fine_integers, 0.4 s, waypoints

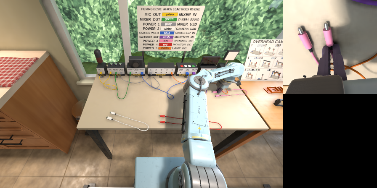R 618 -370 814, 0 0 -100, 99 17 0, 5. Base. Head 0 49. Camera 18 185 1469, 66 0 -75, 0 -100 0
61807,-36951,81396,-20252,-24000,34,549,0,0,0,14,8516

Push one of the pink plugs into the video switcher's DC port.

61534,-38286,81626,-20246,-24000,26,0,-2,62,0,-6,8513
